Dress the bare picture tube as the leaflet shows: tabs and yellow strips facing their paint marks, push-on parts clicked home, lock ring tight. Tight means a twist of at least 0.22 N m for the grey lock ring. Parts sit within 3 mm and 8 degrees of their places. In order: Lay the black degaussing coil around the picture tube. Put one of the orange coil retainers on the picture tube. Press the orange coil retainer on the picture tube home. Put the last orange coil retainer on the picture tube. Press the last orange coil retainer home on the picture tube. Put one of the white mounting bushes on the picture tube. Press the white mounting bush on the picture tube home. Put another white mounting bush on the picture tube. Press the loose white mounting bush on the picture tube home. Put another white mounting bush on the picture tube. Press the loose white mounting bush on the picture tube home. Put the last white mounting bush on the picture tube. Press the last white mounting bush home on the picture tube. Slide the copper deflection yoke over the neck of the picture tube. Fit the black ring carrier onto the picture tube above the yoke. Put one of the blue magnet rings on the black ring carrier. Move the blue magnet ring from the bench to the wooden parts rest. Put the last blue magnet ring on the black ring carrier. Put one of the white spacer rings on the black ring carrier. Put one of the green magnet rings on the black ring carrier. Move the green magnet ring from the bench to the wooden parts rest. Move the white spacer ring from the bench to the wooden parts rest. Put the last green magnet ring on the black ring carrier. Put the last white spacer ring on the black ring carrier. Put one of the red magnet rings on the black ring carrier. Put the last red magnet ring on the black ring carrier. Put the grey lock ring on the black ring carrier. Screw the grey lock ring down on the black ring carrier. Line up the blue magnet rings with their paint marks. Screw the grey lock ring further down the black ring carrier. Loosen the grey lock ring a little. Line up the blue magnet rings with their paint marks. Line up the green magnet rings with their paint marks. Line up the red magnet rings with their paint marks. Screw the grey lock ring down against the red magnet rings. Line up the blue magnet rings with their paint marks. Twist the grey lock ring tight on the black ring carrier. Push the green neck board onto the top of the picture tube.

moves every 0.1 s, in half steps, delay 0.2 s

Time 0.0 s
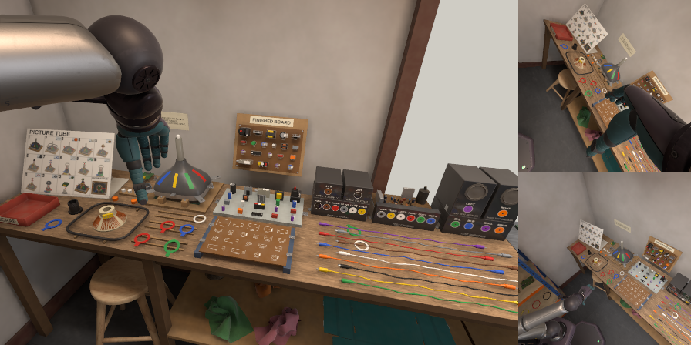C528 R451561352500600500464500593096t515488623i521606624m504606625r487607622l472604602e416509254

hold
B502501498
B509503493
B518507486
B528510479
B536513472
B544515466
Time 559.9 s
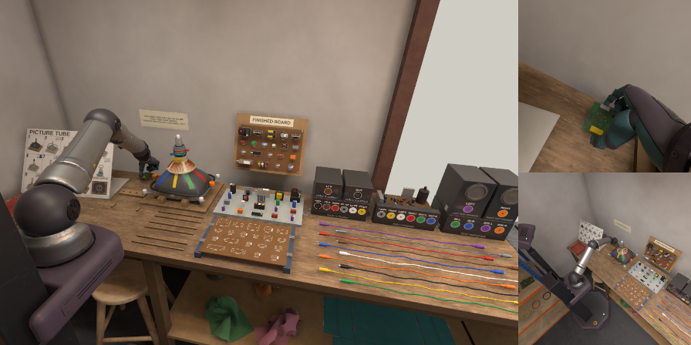C528 R360671560475597505519500598043t515507624i515587626m506543575r490540566l479539560e379572457

Rt500504500i500495500
Rm500500499r500500499
Rt500512499i500488499m500500497r500500497l500500498
R501496497t501519498i501481498
R501484497t501520498i501480498m500500497r500500497l501500497
R503466497t501521497i502478497m500500497r500500497
R512436493m500500497r500500497l501500497
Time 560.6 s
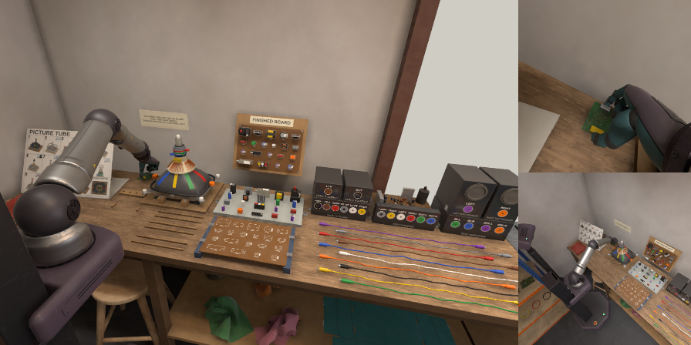C528 R360671560475597505519500598038t515510624i515583625m506543572r490540564l479539558e379571457

R525408486m500500497r500500497
R540380476m500500497r500500497l500500498
R551362470m500500497r500501497l500500498
R561352464
R564348460m500500497r500501498l500501498
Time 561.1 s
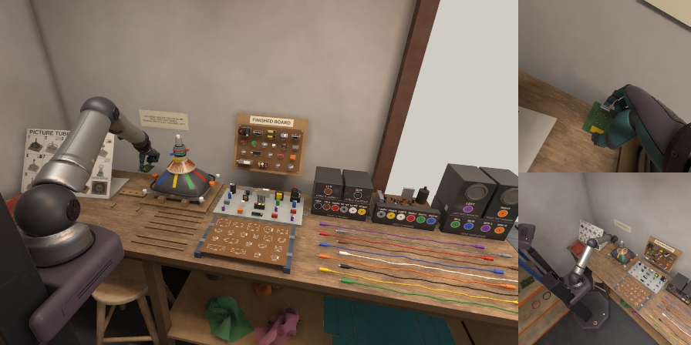C528 R365653558475597505519500598037t515510624i515583625m506544567r490540559l479539554e383557452

R571346457
R574348454
R582352451m500501498r499501499l500501499
R585356448
R592362445
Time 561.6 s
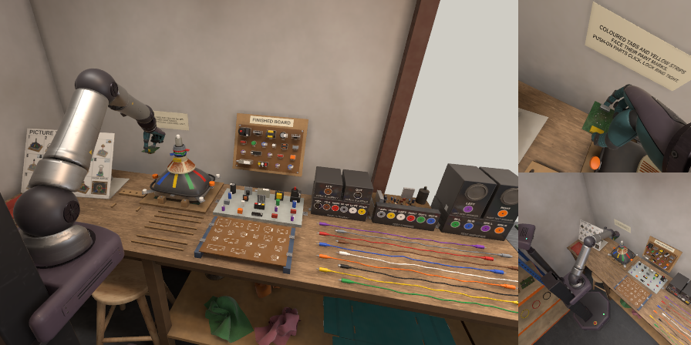C528 R379623550475597505519500598038t515510624i515583625m506544564r490541557l479541552e392537439

R597370441r500501499l500501499
R607382437
R610396434500502500500
R611416433
R608438435
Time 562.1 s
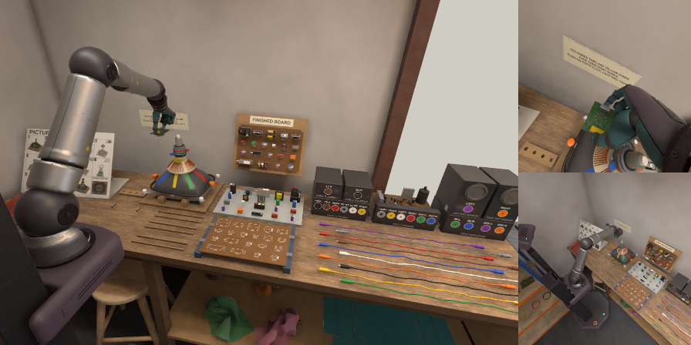C528 R398598538475597505519500598038t515510624i515583625m506545563r490542556l478542551e402524423

R599464440
R585484448
R559496464
hold
hold
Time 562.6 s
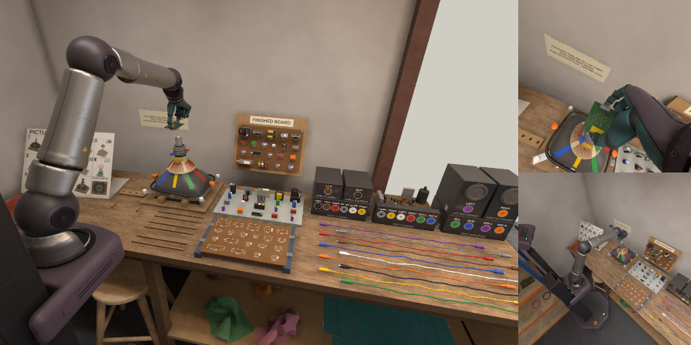C528 R417591527475597505520500598038t515510624i515583625m506545563r490542556l478542551e408519413

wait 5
R499498496
hold
hold
hold
R499506498503500497500t502525497i503474496r500501500
R500512500507498495500t503534493i504466492
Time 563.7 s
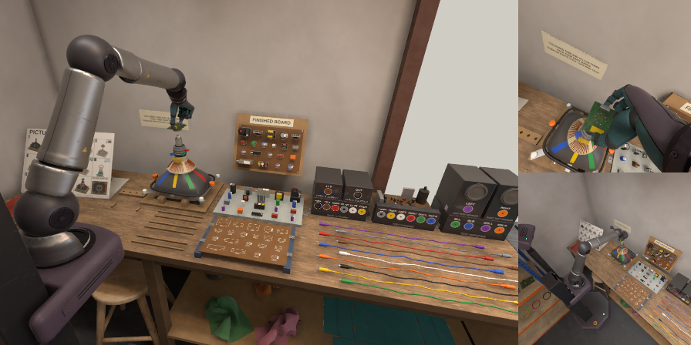C528 R418591526475597505520500598038t515510624i515583625m506545563r490542556l478542551e409519412

R500518500t503535492i504465491
R499522498t503536492i503464491
R499526498
R499528498
R501524497
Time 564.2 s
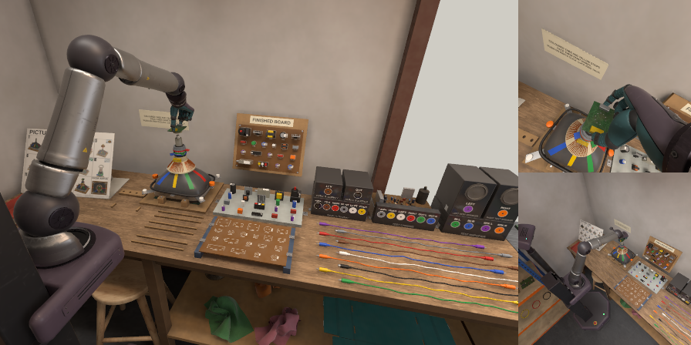C528 R418595526477597508519497598037t515511624i516582625m506545563r490543556l478542551e409519412

R501520497
R501518497
R502520499
R502518499
R499518498
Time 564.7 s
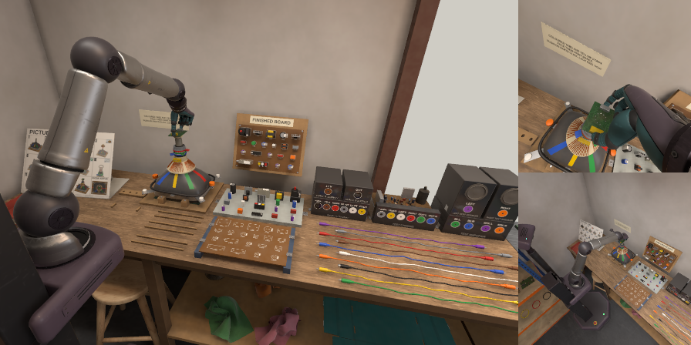C528 R418599526477597508519497598038t515510624i515581625m506545563r490543556l478542551e410520413

R499522498
R499528498
R499532498
R499536498
R499536498497500499500
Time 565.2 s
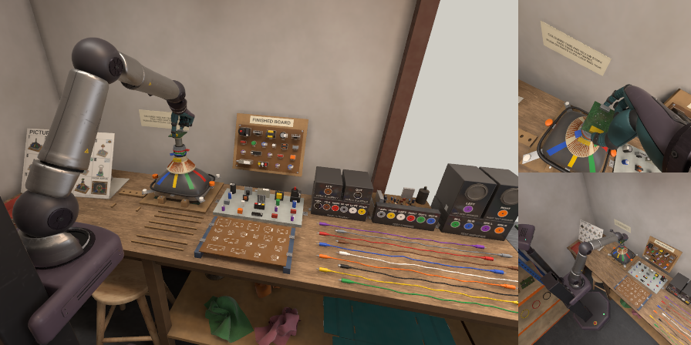C528 R418600526477597509519496598038t516510624i515581625m506545563r490543556l478542551e411520414

R497534499
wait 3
R497526499
R497518499
R497510499
R497504499t501529495i502474495
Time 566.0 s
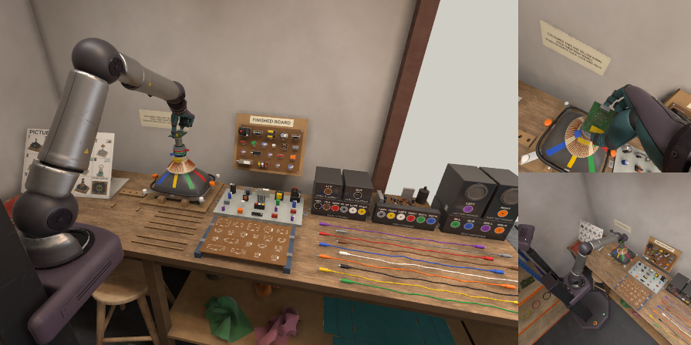C528 R418600526478597509519496598038t516510624i516581625m506545563r490543556l478542551e411521414

Rt500510499i500491499
Rt500499500i500501500
Rt501497500i501503500
R499502496t501496500i501505500
R499490496t500492500i500511500m500499505r500498503l500498504
